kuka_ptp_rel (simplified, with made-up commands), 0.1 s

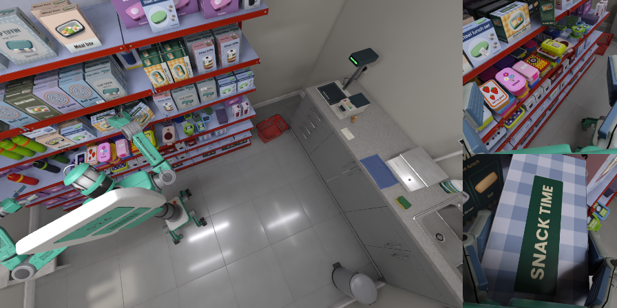R joints 124 -4 26 64 101 80 115, 695 -275 343, 33 -77 -54, -92 -39 0, 92. L joints 134 107 83 117 -34 -68 148, 345 442 498, 48 -84 -25, -84 -52 13, 116. Torso joints 465. Base. Camera -486 -490 1529, 34 -20 -92, -53 -85 -1

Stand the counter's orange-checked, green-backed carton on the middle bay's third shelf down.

R: PTP_REL {A1 -0.06, A2 0.07, A3 0.02, A4 -0.05, A5 0.03, A6 -0.04, A7 -0.09}
R: GRIP(112.7)
